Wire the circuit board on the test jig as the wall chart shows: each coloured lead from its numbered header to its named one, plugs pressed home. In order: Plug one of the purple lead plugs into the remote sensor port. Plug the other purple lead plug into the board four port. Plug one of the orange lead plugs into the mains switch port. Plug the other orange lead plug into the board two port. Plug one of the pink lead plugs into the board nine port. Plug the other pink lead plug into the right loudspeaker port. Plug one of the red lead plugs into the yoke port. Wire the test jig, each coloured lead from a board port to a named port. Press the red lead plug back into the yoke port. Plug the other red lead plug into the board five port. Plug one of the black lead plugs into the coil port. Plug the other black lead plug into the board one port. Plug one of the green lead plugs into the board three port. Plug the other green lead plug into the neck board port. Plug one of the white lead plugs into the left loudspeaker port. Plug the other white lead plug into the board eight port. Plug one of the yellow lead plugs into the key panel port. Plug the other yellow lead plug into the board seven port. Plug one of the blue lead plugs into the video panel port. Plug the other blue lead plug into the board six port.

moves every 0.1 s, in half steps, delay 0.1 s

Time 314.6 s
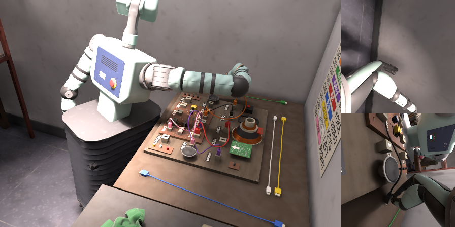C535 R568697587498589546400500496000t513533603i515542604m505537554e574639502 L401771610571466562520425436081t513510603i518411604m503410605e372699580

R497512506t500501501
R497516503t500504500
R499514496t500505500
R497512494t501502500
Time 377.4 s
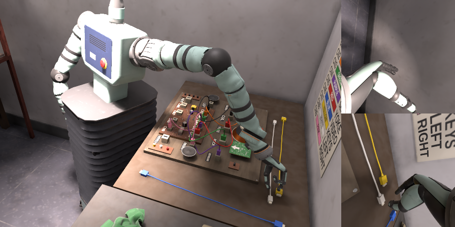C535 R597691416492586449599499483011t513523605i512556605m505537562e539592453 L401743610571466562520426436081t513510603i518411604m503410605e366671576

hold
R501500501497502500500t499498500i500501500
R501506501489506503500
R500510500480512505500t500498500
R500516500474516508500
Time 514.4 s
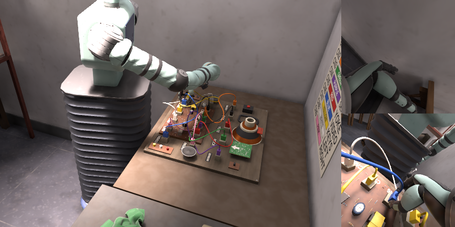C535 R526688552492599488406496535017t513519604i513560605m506536560e511631495 L460727620594466493469426441081t513510603i518411604m503410605e408656621

R520428500t500496500i499503500e518468499
R533404499e524452499
R533390491501502501500t500501500e530442488
R524384479501504501500e526444469
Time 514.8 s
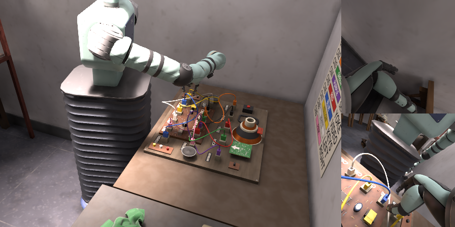C535 R532669552491599489407496535023t513515604i512564605m505537562e516621493 L460727620594466493468426441081t513510603i518411604m503410605e408656621

R512388455504510499500e518464435
R504400429509518497500e504484404
R500426402511526494500e487506381
R499452384513530493500e469520371
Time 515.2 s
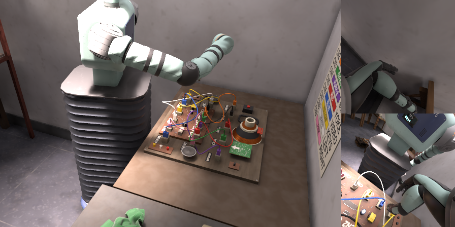C535 R534648538494600496412497547022t512515604i512564605m505537562e517617473 L460727620594466493468426441081t513510603i518411604m503410605e408655621

R497466377513530493500e455522374
R499468376510530493500e445516383
R497470377509530492500
R497474377510530490500
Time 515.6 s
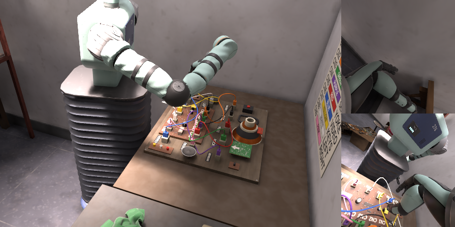C535 R534641511502600506425498566022t512515604i512564605m505537562e505621447 L460727620594466493468426441081t513510603i518411604m503410605e408656621

R499480376510532490500
R499486376509532489500
R499490376507532487500e412500427
R499492376507532487500e412498438
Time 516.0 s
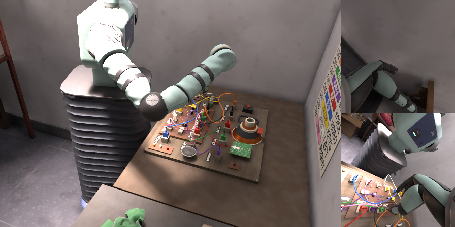C535 R534638484513598512443498582022t512515604i512564605m505537562e487621428 L460727620594466493468426441081t513510603i518411604m503410605e408656621

R499496376504532487500e410494445
R497500377504532487500e412496455
R499508378504534485500
R500512385502534484500
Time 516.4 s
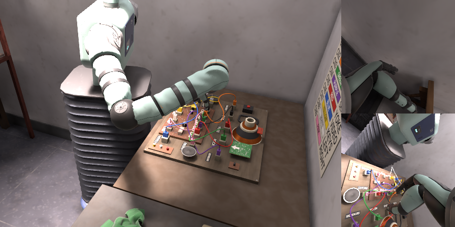C535 R534638456527596512465498594022t512515604i512564605m505537562e467621418 L460727620594466493468426441081t513510603i518411604m503410605e408656621

R500516408500528486500
R498520435500522489500
R501518463499514493500
R502512487499506499500
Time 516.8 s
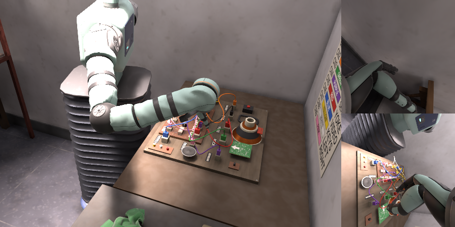C535 R534642441537593508481499598022t512515604i512564605m505537562e457622416 L460727620594466493468426441081t513510603i518411604m503410605e408656621

hold
hold
hold
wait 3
R501496504
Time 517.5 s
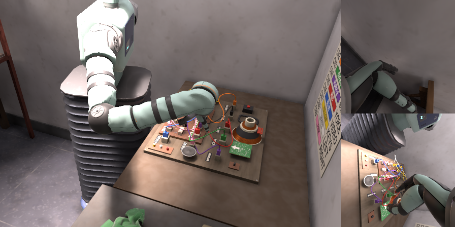C535 R534643440537593507482500598022t512515604i512564605m505537562e457622416 L460727620594466493468426441081t513510603i518411604m503410605e408656621

hold
hold
hold
R494486503500506503500
R484474504498512507500
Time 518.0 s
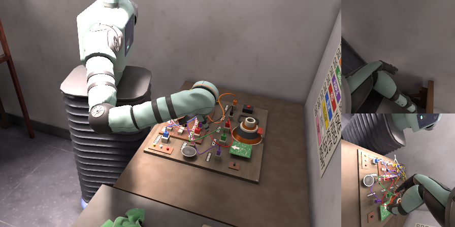C535 R534643441536593507483500598022t512515604i512564605m505537562e457622416 L460727620594466493468426441081t513510603i518411604m503410605e408656621

R463468505497524517500e477496494
R443470505500538528500e465500495
R432476505502544534500e455502497
R426484505504546535500
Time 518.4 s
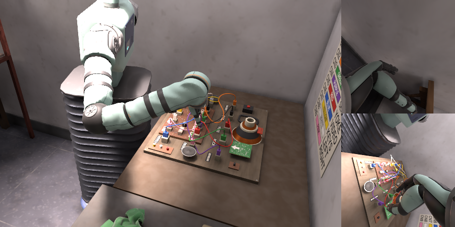C535 R524637441522597499505500600022t512515604i512564605m505537562e449622415 L460727620594466493468426441081t513510603i518411604m503410605e408656621

R426492505507546535500
R426496505509546535500
R426502502514548534500
R425506500518548533500
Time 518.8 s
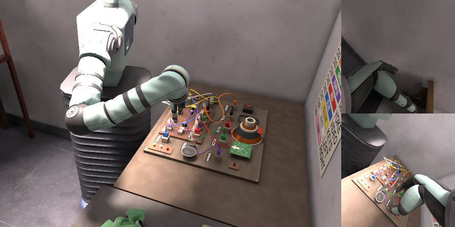C535 R507636442497600502540500591022t512515604i512564605m505537562e435625416 L460727620594466493468426441081t513510603i518411604m503410605e408656621

R428514500519546531500e432536527
R434520501521544530500e434538533
R448522501518538524500e443534533
R465524501514528517500
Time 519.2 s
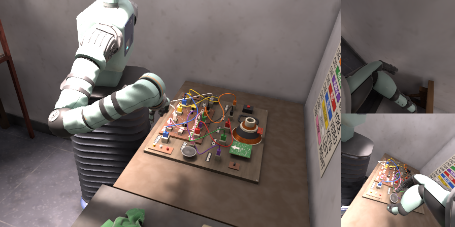C535 R491640442480596521570499572022t512515604i512564605m505537562e421633423 L460727620594466493468426441081t513510603i518411604m503410605e408656621

R483520500510516510500
R496512501
hold
hold
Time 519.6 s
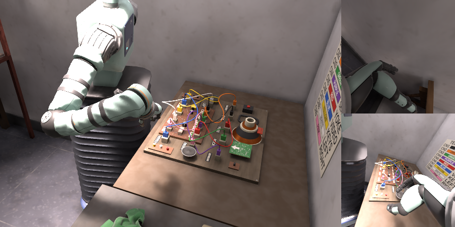C535 R487644442477593529577499564022t512515604i512564605m505537562e418635426 L460727620594466493468426441081t513510603i518411604m503410605e408656621

hold
hold
hold
R504498501
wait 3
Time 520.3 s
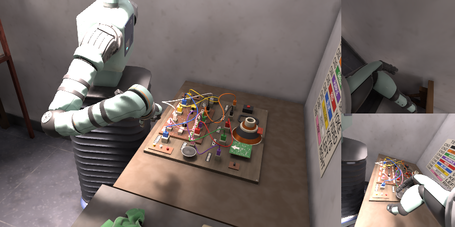C535 R487644442477593528577500564022t512515604i512564605m505537562e418635426 L460727620594466493468426441081t513510603i518411604m503410605e408656621

R510486510499496499500
R521476522496488496500
R540474542492472491500
R560474562487458487500
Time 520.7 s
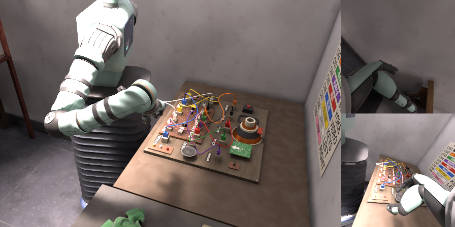C535 R492640447477595523569499573022t512515604i512564605m505537562e425634422 L459727620594465493468426441081t513510603i518411604m503410605e408656621

R573478572487452484500
R577484576490450481500
R578486577490450479500e616490496
R575488577492450477500e617492509
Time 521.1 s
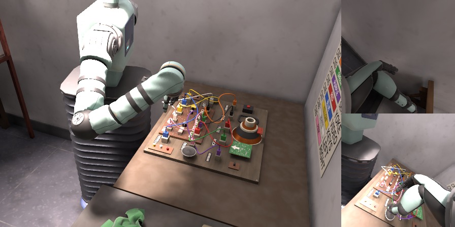C535 R508637462484599506537501593022t512515604i512564605m505537562e450629418 L460727620594466493468426441081t513510603i518411604m503410605e408656621

R575492577496450476500
R575494577499450476500
R575496577502450476500
R577498576502450476500
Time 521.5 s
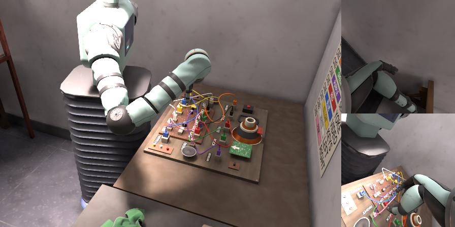C535 R525636478500600500499500600022t512515604i512564605m505537562e474626423 L460727620594466493468426441081t513510603i518411604m503410605e408656621

R575500575505450476500
R575502575507450476500
R574504573510450476500
R573508572510448476500
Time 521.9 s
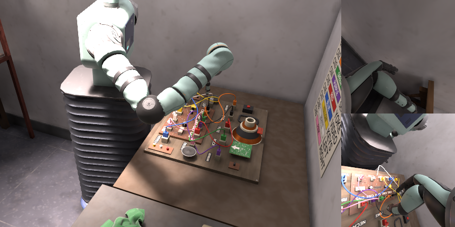C535 R543637494515599507461499592022t512515604i512564605m505537562e494622434 L460727620594466493469426441081t513510603i518411604m503410605e408656621

R571512570512448478500e568486567
R567514566514450480500
R554518553514458483500
R538520536512468486500
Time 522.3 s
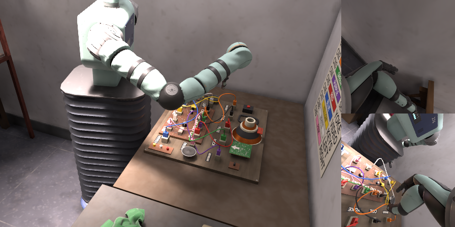C535 R557641508522595524430499571022t512515604i512564605m505537562e507618448 L460727620594466493469426441081t513510603i518411604m503410605e409656621

R518514519507482490500
R504508507503492494500
R500504503
hold
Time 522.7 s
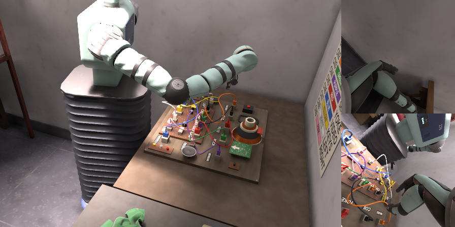C535 R560644511524593529423499564022t512515604i512564605m505537562e509618451 L460727620594466493468426441081t513510603i518411604m503410605e409656621

hold
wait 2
R496498499
R494498497
hold
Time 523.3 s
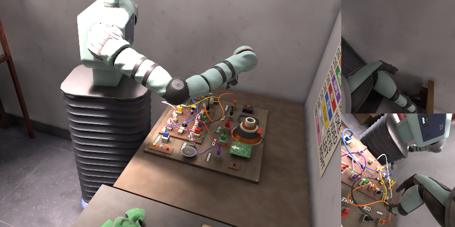C535 R560644511524593529424500564022t512515604i512564605m505537562e509618450 L460727620594466493469426441081t513510603i518411604m503410605e409656621

hold
hold
R499496501
hold
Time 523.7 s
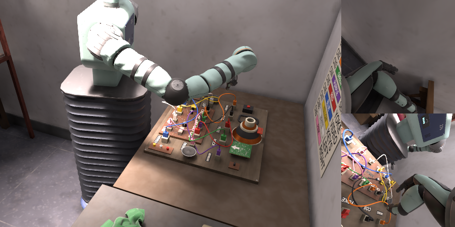C535 R560644511524593529424500564022t512515604i512564605m505537562e509618450 L460727620594466493469426441081t513510603i518411604m503410605e409656621

hold
hold
hold
hold
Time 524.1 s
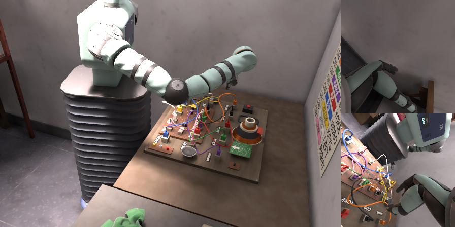C535 R560644511524593529423500564022t512515604i512564605m505537562e509618450 L460727620594466493469426441081t513510603i518411604m503410605e409656621

done
